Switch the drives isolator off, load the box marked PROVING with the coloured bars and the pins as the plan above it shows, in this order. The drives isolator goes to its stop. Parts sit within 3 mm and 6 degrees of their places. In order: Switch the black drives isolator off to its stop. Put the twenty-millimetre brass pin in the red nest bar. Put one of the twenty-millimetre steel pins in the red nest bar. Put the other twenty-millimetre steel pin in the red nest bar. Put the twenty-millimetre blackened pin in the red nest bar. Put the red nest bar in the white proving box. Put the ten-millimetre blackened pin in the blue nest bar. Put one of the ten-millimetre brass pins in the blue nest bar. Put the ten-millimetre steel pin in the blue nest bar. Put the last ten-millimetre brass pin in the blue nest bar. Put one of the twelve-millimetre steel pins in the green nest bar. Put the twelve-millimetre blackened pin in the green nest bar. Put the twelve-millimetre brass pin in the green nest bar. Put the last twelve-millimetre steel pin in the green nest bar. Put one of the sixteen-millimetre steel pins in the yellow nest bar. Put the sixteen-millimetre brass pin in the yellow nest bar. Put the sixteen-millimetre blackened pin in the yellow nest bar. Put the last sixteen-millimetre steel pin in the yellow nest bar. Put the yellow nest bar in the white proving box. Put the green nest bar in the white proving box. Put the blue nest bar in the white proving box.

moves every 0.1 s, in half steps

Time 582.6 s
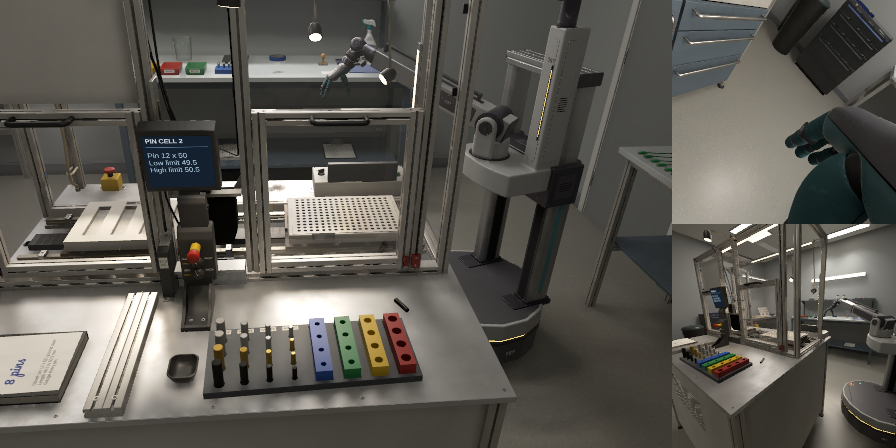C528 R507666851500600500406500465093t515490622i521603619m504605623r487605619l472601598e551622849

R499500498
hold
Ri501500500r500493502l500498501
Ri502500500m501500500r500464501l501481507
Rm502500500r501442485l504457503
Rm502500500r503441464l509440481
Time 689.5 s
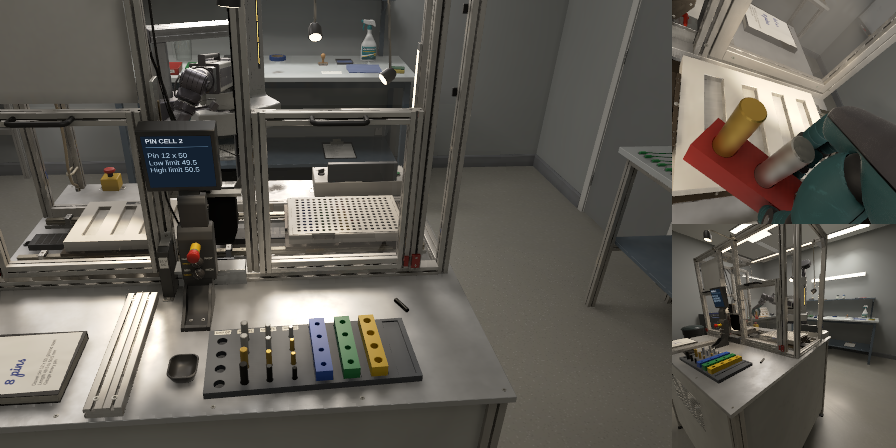C528 R387653629500600501445501417028t515526622i521569623m504569623r487569619l472573608e399606679

hold
hold
hold
R495500481498512501500
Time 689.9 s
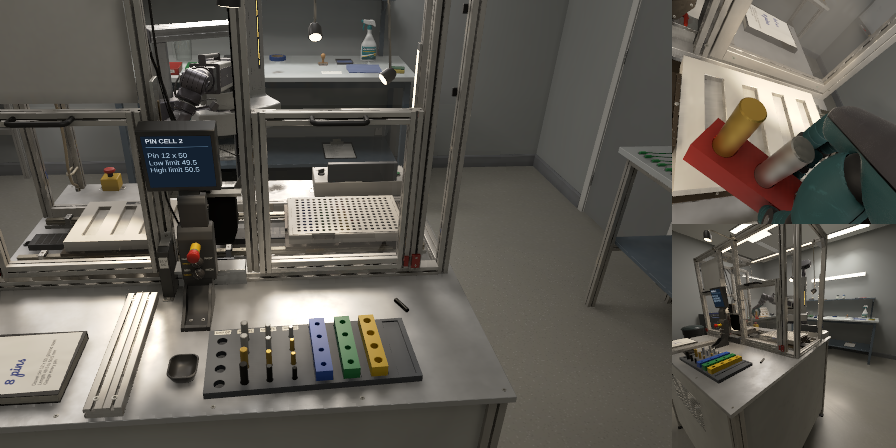C528 R387653629500600501445501417028t515526622i521569623m504569623r487569619l472573608e399606679

R489508460497524503500
R486512447495532504500
R485514443493536503500
R484516441493536503500
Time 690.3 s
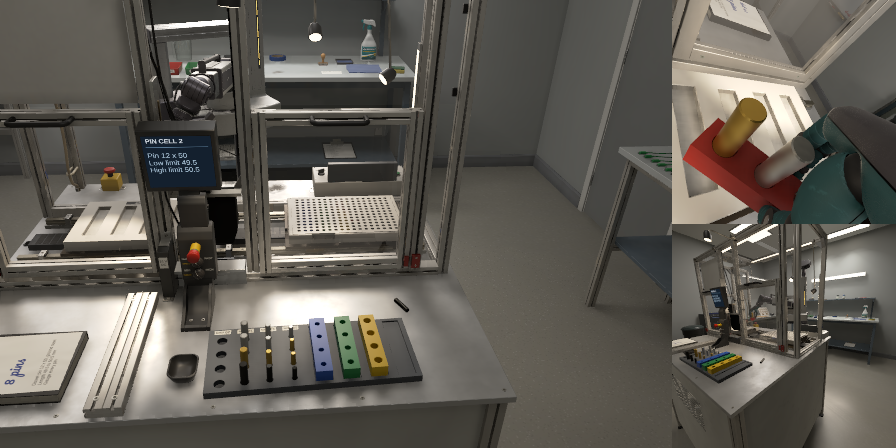C528 R383656619498600498428497431028t515526622i521569623m504569623r487569619l472573608e401610667

R484514441493536503500
R484516441494536505500
R487516442494536505500
R487518442494538502500
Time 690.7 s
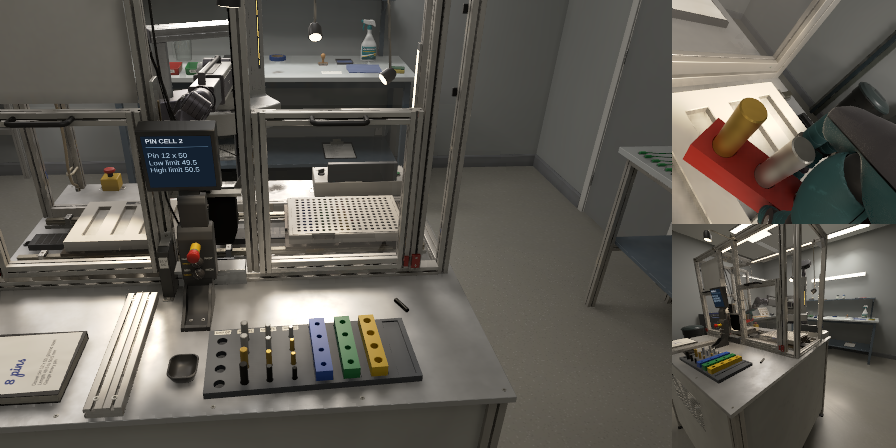C528 R379661606494600494412492453028t515526622i521569623m504569623r487569619l472573608e404615650

R484520441494536502500
R482524443494536505500
R485530446494536505500
R489534455494528502500
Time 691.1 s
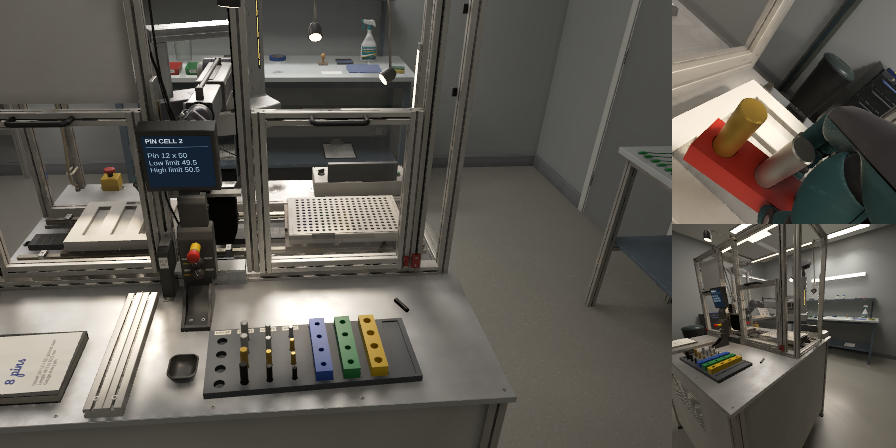C528 R376667595490599492403489477028t515526622i521569623m504569623r487569619l472573608e406622632

R493534469497520503500
R496518485498512501500
hold
hold
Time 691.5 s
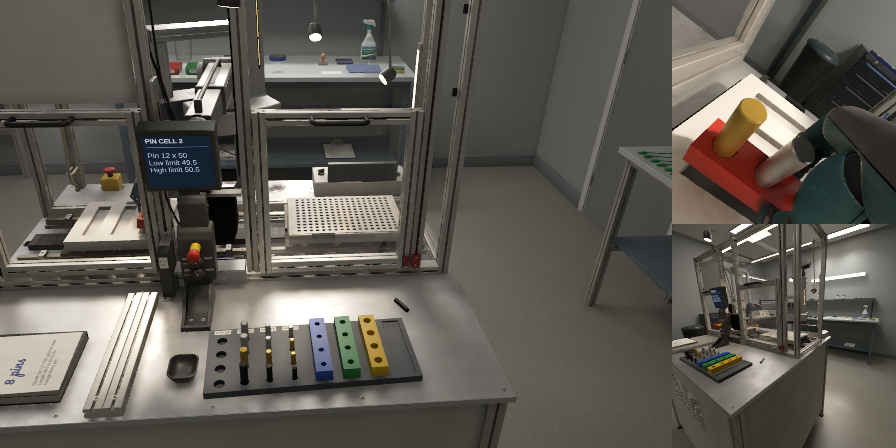C528 R374674589488599492401487490028t515526622i521569623m504569623r487569619l472573608e406627625

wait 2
R501494502
hold
R501492502
R501492502
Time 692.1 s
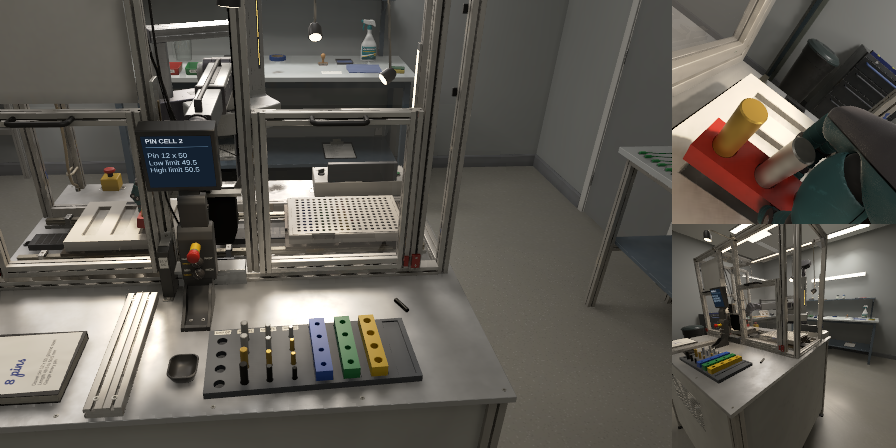C528 R374674589488599492401487490028t515526622i521569623m504569623r487569619l472573608e406627625

hold
hold
R501502502
R501508502503500500500
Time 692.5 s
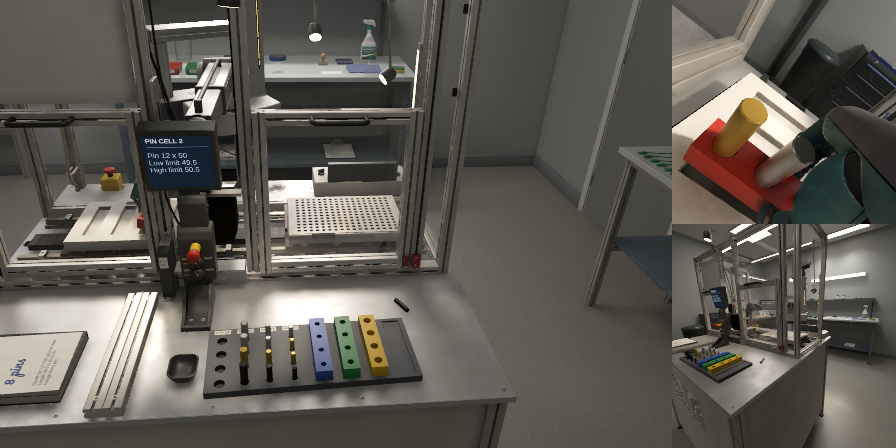C528 R374675590488599492401487490028t515526622i521569623m504569623r487569619l472573608e406627625

R501508502
R501502502
R505498506
R508496509500500497500
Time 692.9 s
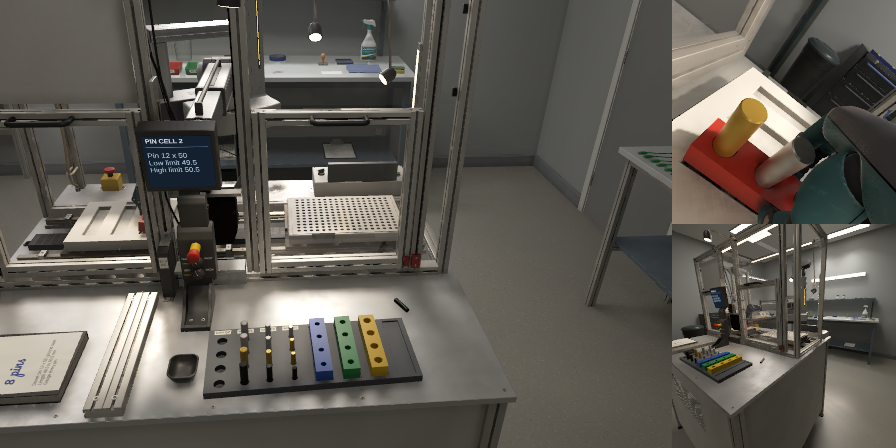C528 R374677590488599493401487490028t515526622i521569623m504569623r487569619l472573608e406629625

R502498506506500488500
R496502501509500480500
R494504499506500482500
R497502500504500489500
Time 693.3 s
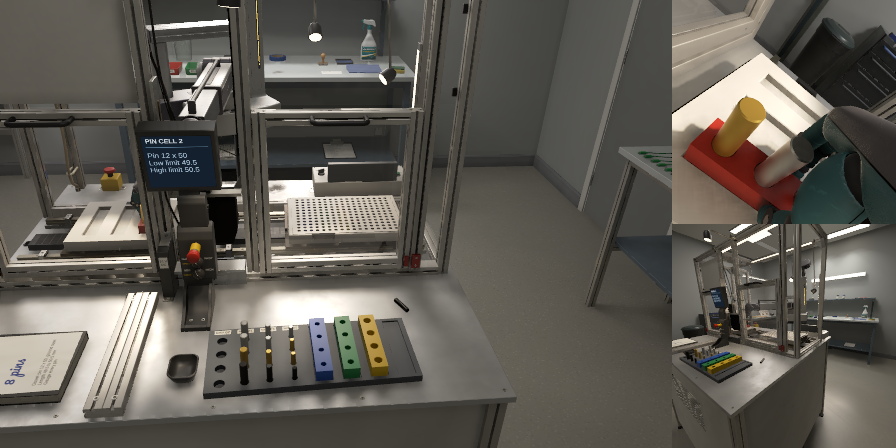C528 R374678590499600497401499489028t515526622i522569623m505569623r487569619l472573608e402627624

R500500500
R500500500
hold
hold
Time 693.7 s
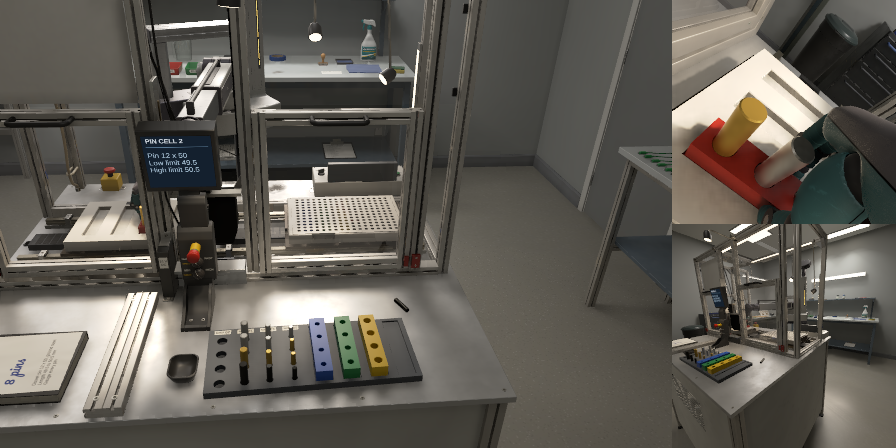C528 R374679590500600498401500489028t515526622i521569623m504569623r487569619l472573608e401628623

R501500502t501520493i499489497m500494498r500497499
Rt500507498i500496499m500498499r500499500
Rt500499500i500501500m500501500r500501500
Rl500501500
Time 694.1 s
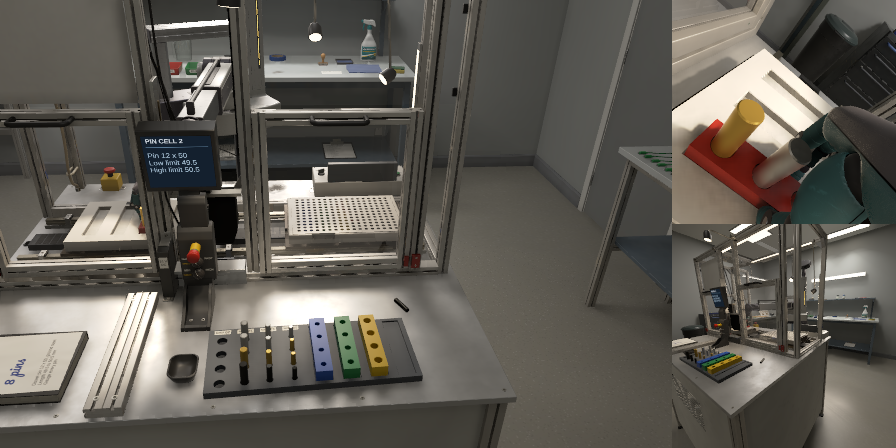C528 R374679590500600497401500489030t516524622i521570623m504570623r487570619l472573608e401628623

Ri500501500m500501500r500501500l500502500
R502500499t500499500i500501500m500501500r500501500
Rt500497500i500503500m500503500r500503500l500504499
Rt499493499i500506500m500507500r500507500l500507499
Rt499495500i500504500r500505500
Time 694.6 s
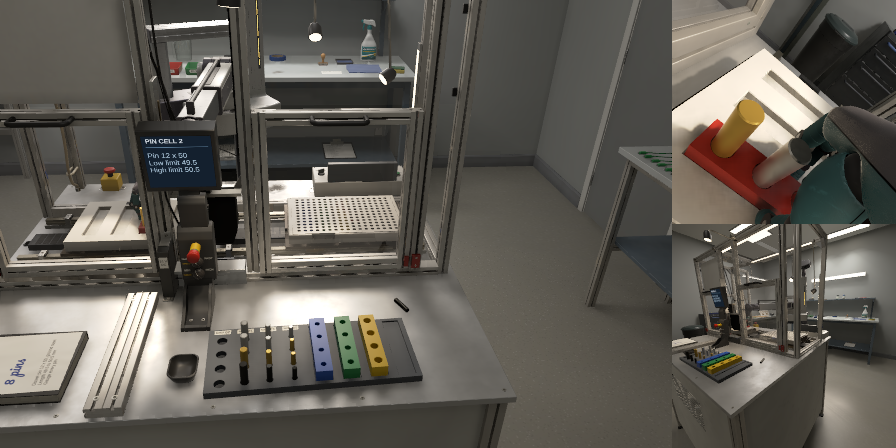C528 R374679590500600497401500489036t516522622i521573623m504573623r487572619l472577607e401628623

Rt500498500m500503500l500503499
Rl500499500
Rt500501500
Rl500497501
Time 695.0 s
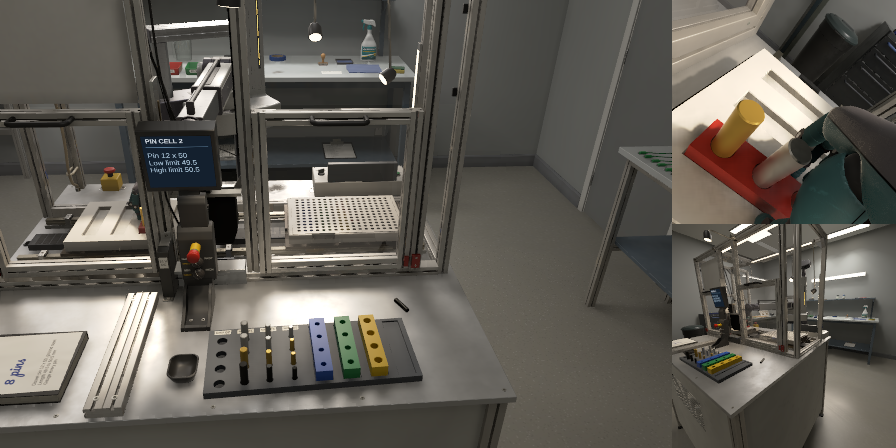C528 R374679590500600497401500489043t515518622i521576623m504577623r487576619l472580607e401628623

Rm499500500
R500494500
R500472500
R502446499m500499500
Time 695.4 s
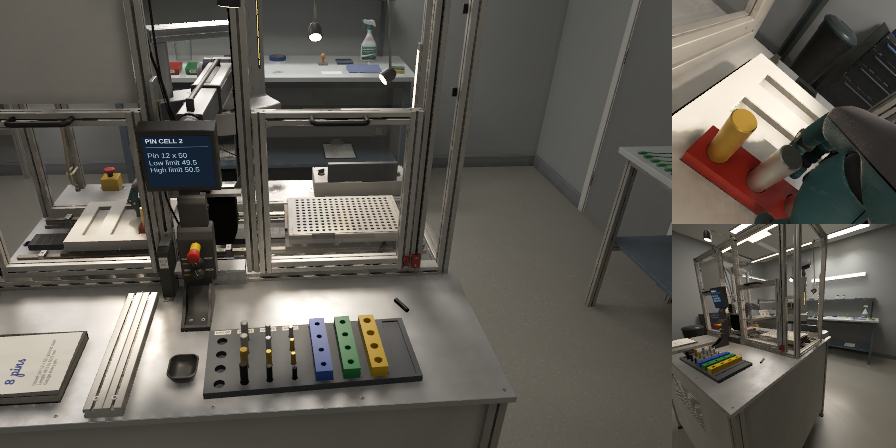C528 R374675590500600497401500490043t515519622i521576623m504577623r487576619l472578607e401626623

R504420502
R510406510500496500500
R533424535500488500500
R557452562501480502500
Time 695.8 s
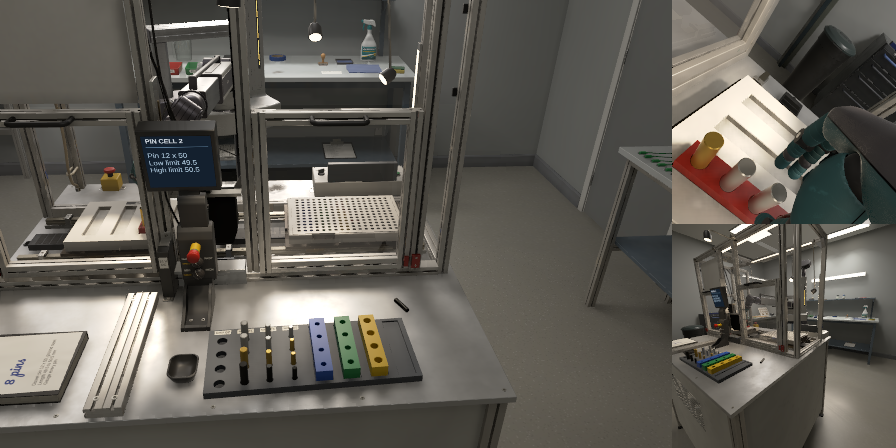C528 R379658595501600497401500483042t515519622i521576623m504576623r487576619l472578607e403611627

R573472578504474502500
R577484580503472500500
R577492580503474500500
R574496576503474500500
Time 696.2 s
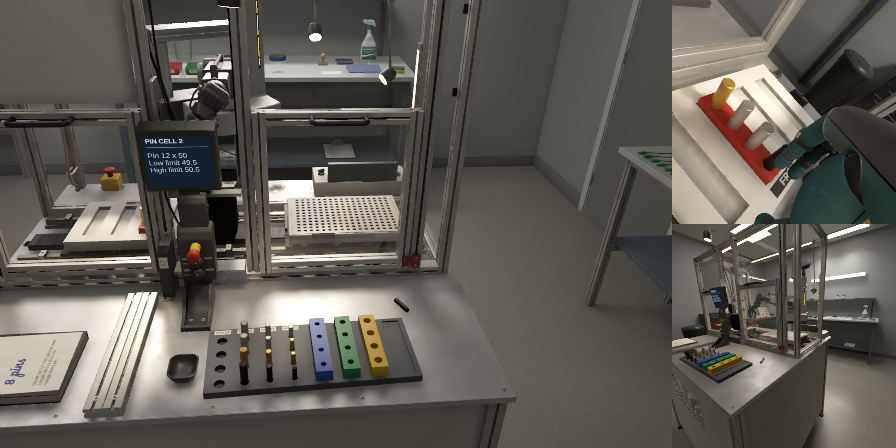C528 R395655613500600499407499464042t515519622i521576623m504576623r487576619l472578607e415607648

R561498564503478500500
R546498548503484500500
R524500524
R509502505502498499500
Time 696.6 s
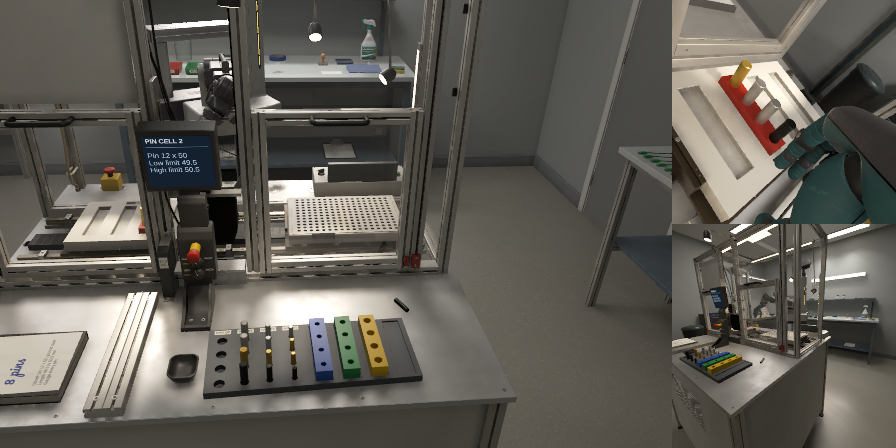C528 R403654621499600500411499455042t515519622i521576623m504576623r487576619l472578607e422607661

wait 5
R500500497
hold
hold
hold
Ri500501500
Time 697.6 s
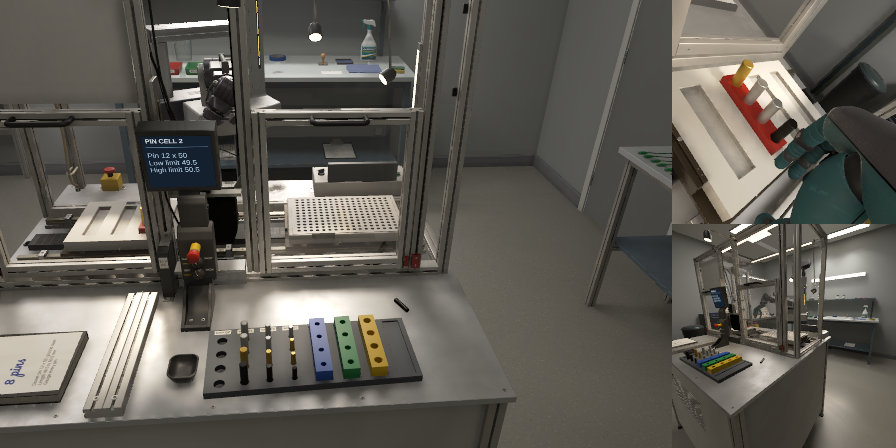C528 R403654621500600500411500455042t515519622i521576623m504576623r487576619l472578607e422607661

Rt500494501i500508500m501505501r500495499l500499500
Rt500483502i501518499m501514502r501482494l502487500
Rt500476501i502523497m502523501r502466479l506468490
Rt500478499i502518496m502523499r503466469l508461474
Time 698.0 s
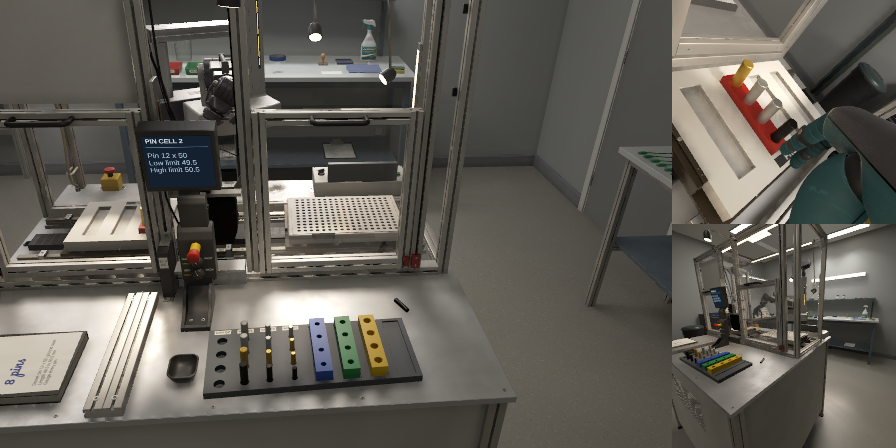C528 R403654621500600500411500455082t515499624i523597621m505595625r489549606l477553603e422607661

Rt500487498r503477472l506472468
Rr501490484l503487475
Rr501497495l502497490
Rr500497493l502499494
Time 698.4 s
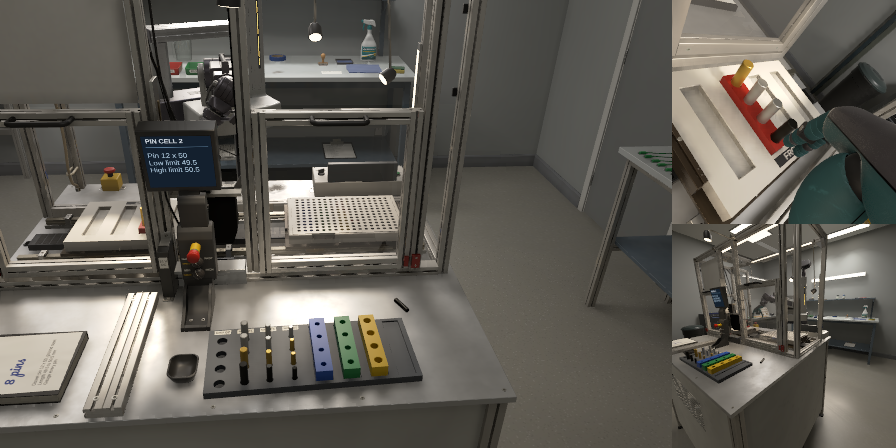C528 R403654621500600500411500455093t515490622i524603619m506605623r491533584l481533574e422607661

R509502505500496500500t500503500i500497501m500497500
R527502517500494500500t500507500i500494502m500493500r500499495
R548500534500490500500t500510500i500491503m500490500
R567500549500484500500t500511500i500490503m500489500
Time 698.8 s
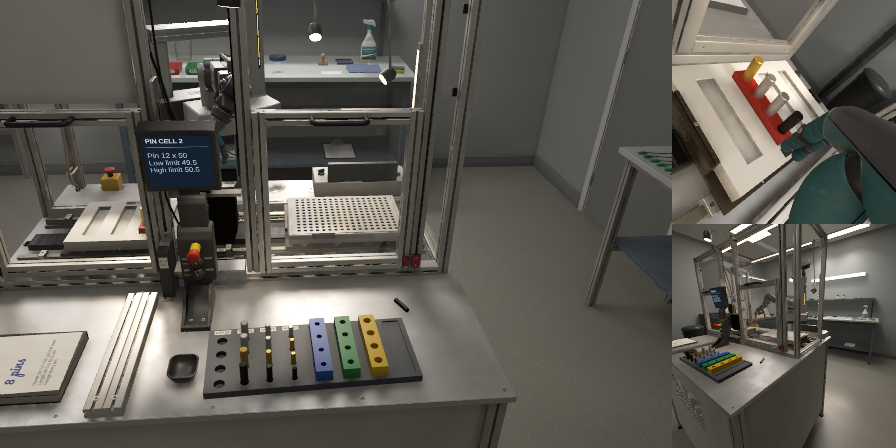C528 R411654626500600500414499450082t515499622i524595622m506596623r491532579l482533570e426607665

R580502559500482500500t500511500i500490502m500489500
R583502562502482499500t500511500i500490501m500490500
R582502560502482499500t500509500i500489501m500490500
R582502557502482499500t500507500i500489500m500489500
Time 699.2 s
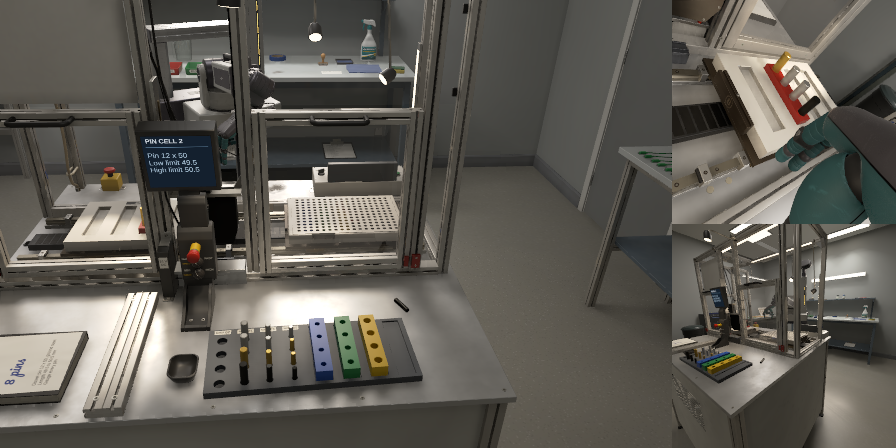C528 R427655638499600499420499440059t515510622i524584623m506585623r491532579l482533570e438608680

R583502559502482499500t500506500i500491500m500489500
R583500559502482499500t500506500i500494500m500489500
R583500559502480499500t500506500i500493500m500489500
R583502559502480499500t500507500i500492500m500494500
